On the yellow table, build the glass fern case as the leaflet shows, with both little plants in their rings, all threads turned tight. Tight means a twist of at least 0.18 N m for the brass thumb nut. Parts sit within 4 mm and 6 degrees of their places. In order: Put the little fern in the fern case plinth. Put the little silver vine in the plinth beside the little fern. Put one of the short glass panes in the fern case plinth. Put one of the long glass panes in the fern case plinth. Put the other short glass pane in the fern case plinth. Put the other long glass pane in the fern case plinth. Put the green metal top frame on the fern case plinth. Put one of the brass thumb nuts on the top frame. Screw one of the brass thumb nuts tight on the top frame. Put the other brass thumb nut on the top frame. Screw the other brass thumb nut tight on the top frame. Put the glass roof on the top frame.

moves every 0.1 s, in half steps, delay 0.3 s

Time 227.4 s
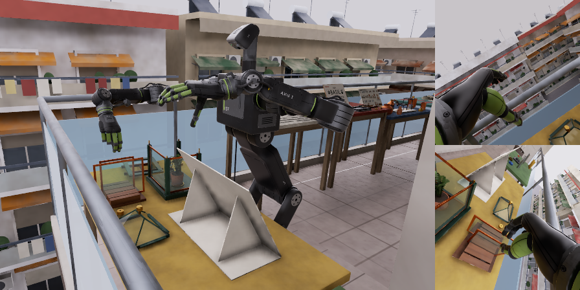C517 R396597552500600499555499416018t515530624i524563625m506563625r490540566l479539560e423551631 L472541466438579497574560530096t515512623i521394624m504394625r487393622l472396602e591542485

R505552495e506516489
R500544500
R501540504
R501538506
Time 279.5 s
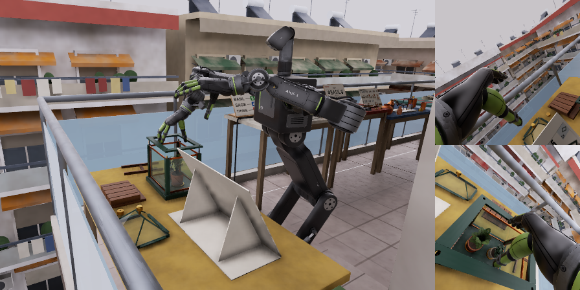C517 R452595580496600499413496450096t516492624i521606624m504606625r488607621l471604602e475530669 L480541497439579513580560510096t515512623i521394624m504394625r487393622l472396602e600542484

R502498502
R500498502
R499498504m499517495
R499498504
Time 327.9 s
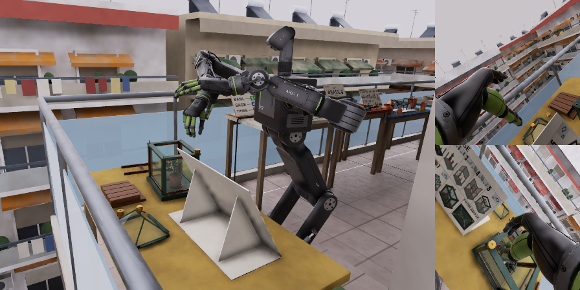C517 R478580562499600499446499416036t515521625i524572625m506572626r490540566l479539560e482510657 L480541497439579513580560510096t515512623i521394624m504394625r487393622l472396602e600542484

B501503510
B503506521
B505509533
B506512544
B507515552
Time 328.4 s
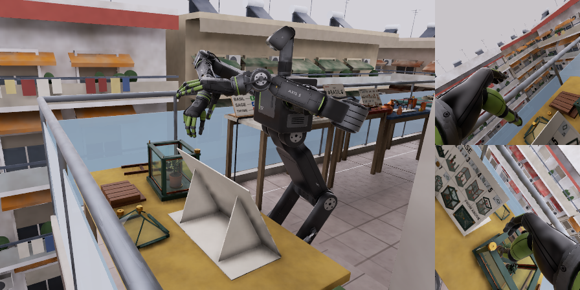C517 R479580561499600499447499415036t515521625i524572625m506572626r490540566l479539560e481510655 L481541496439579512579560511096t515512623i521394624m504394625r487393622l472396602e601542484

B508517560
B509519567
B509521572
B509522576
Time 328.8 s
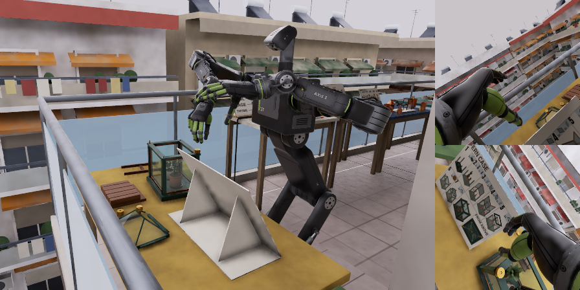C517 R488580539499600499460499408036t515521625i524572625m506572626r490540566l479539560e477510636 L500541475438579503577560523096t515512623i521394624m504394625r487393622l472396602e617542482

B509522578
B510521576
B510521575
B509521573
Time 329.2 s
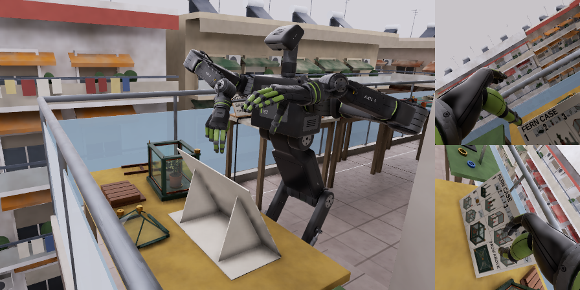C517 R504580514499600499479499402036t515521625i524572625m506572626r490540566l479539560e475510603 L529541453439579491571560537096t515512623i521394624m504394625r487393622l472396602e646542484

B508519567
B508517560
B507515552
B506512542
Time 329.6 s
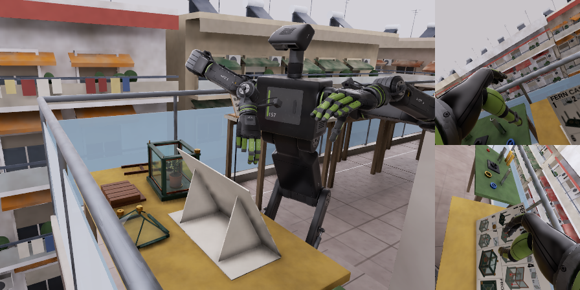C517 R533580487499600499504499400036t515521625i524572625m506572626r490540566l479539560e480510570 L571541434443579476559560554096t515512623i521394624m504394625r487393622l472396602e674542492

B504509533
B503506523
B501503510
hold
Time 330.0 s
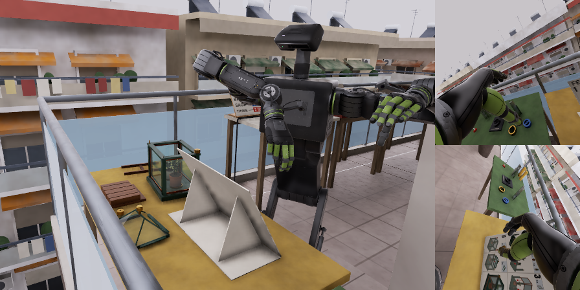C517 R553580474499600499519499402036t515521625i524572625m506572626r490540566l479539560e489510547 L599541428447578467550560562096t515512623i521394624m504394625r487393622l472396602e693542501

hold
hold
hold
hold
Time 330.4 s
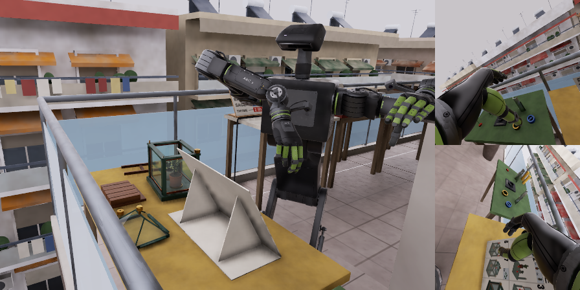C517 R556580473499600499522499402036t515521625i524572625m506572626r490540566l479539560e491510541 L604541428448579466549560564096t515512623i521394624m504394625r487393622l472396602e697542504

hold
hold
R499498504
hold
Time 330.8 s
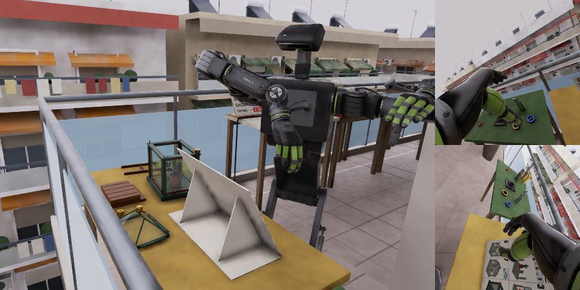C517 R556580472499600499522499402036t515521625i524572625m506572626r490540566l479539560e492510541 L604541428448579466549560564096t515512623i521394624m504394625r487393622l472396602e697542504

hold
R487482509504498497500
R471462516507496497500
R450442524511496494500
R434432529515494491500
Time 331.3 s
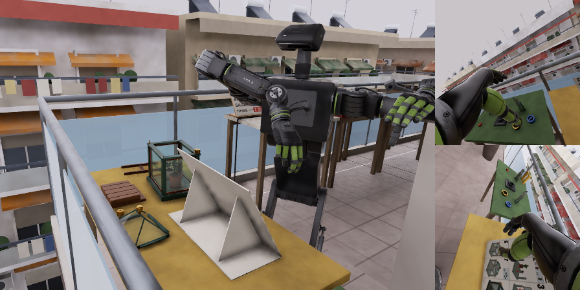C517 R556580473499600499522499402036t515521625i524572625m506572626r490540566l479539560e492510541 L604541428448579466549560564096t515512623i521394624m504394625r487393622l472396602e697542504

R422430529516494489500
R416436529516496489500e453506552
R410446528515498491500e459508549
R405456525513500491500e460514546
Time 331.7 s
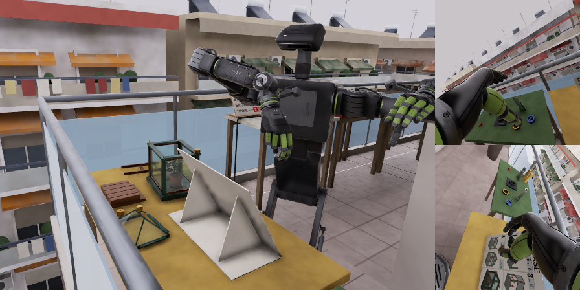C517 R547569477504600507525505403036t515521625i524573625m506572626r490540566l479539560e483509550 L604541428448579466549560564096t515512623i521394624m504394625r487393622l472396602e697542504

R399468524511502492500e463520542
R394480523509502492500e467522541
R390490521509504492500e471524538
R392498519507506495500e476524531
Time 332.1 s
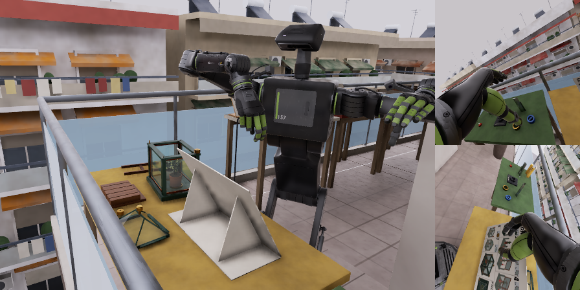C517 R530559482510598516528513405036t515521625i524573625m506572626r490540566l479539560e473511561 L604541428448579466549560564096t515512623i521394624m504394625r487393622l472396602e697542504

R393508517504508497500e477524531
R395518516504510497500e480524532
R398526518502512498500e481524530
R400532518500512500500
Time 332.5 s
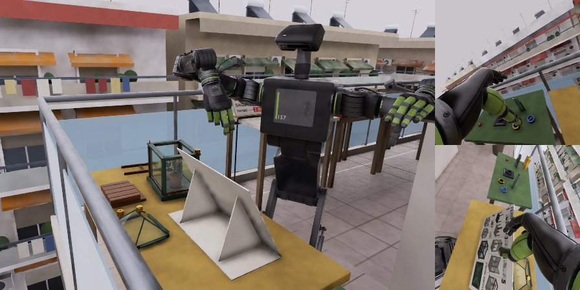C517 R504555487517596522525518405036t515521625i524573625m506572626r490540566l479539560e466516571 L604541428448579466549560564096t515512623i521394624m504394625r487393622l472396602e697542504

R400540518500514502500
R403544517500516502500
R407548516498516502500
R410554518497516505500e490524522
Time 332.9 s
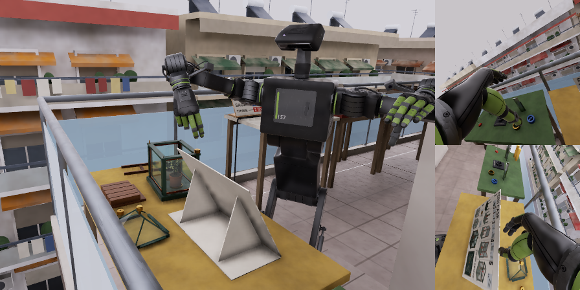C517 R481561491521595522518519403036t515521625i524573625m506572626r490540566l479539560e461521578 L604541428448579466549560564096t515512623i521394624m504394625r487393622l472396602e698542504

R412558519497518507500e492522522
R416560520497520507500e493522518
R421566522495520507500
R421568522496520509500
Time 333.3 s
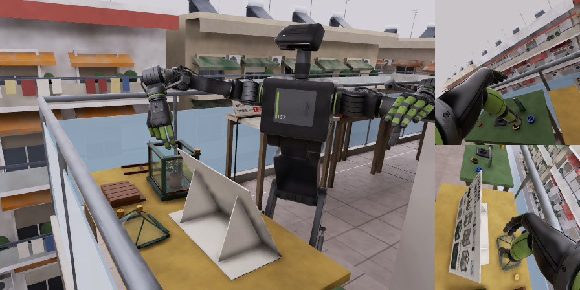C517 R460572494522596519505518402036t515521625i524573625m506572626r490540566l479539560e459528583 L604541428448579466549560564096t515512623i521394624m504394625r487393622l472396602e698542505

R425570523496520509500
R427574524496522509500
R432576528494524511500
R436576529494524511500e496522513
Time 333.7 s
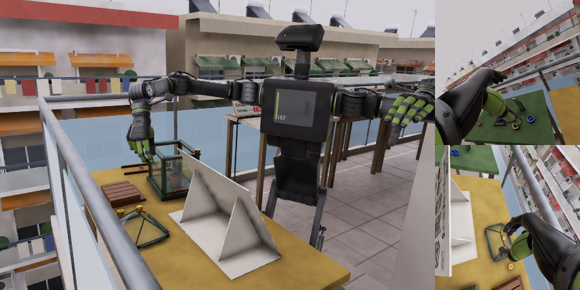C517 R442587498519597514490516402036t515521625i524573625m506572626r490540566l479539560e457533587 L604541428448579466549560564096t515512623i521394624m504394625r487393622l472396602e697542504

R440578528494524511500
R443582530494524513500
R445586533497526515500
R449584532495526515500
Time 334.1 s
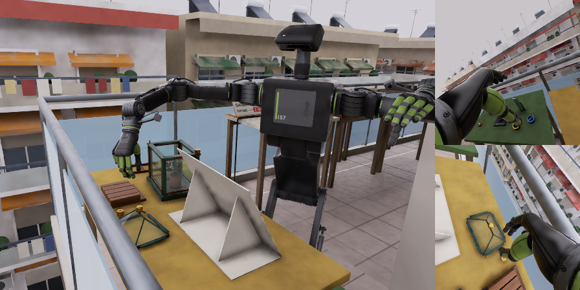C517 R426604504514599507472511405036t515521625i524573625m506572626r490540566l479539560e456540591 L604541428448579466549560564096t515512623i521394624m504394625r487393622l472396602e697542504

R459572530494522513500
R470554524496516511500
R484532513497510507500
R497510505
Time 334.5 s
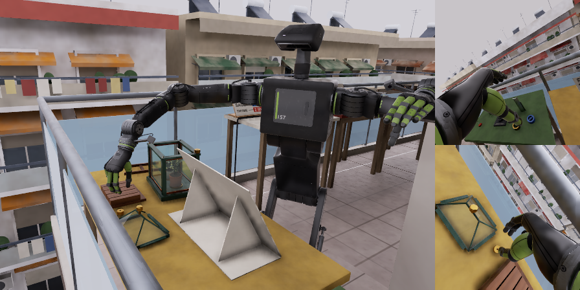C517 R414623510505600502454504412036t515521625i524573625m506572626r490540566l479539560e456546592 L604541428449579466549560564096t515512623i521394624m504394625r487393622l472396602e698542504

hold
hold
hold
hold
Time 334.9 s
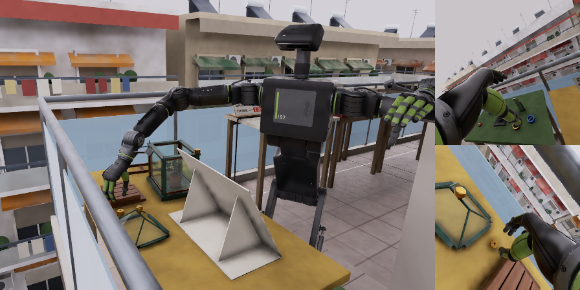C517 R409631513500600500446500416036t515521625i524573625m506572626r490540566l479539560e456549592 L604541428449579466549560564096t515512623i521394624m504394625r487393622l472396602e697542504

hold
R502498500
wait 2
R503520504500502500500e502504487
R505542503
R505550503
